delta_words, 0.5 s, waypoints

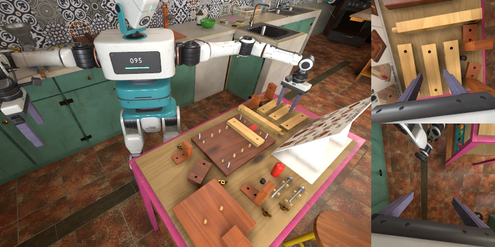R -574 503 491, 0 100 0, 48 0 -88, 128. L 576 608 811, -1 100 0, -58 0 82, 68. Base. Camera 678, 1 68 73, 100 -1 0

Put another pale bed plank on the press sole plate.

L down 34 near 1 ccw 1 tipright 1 B500500500
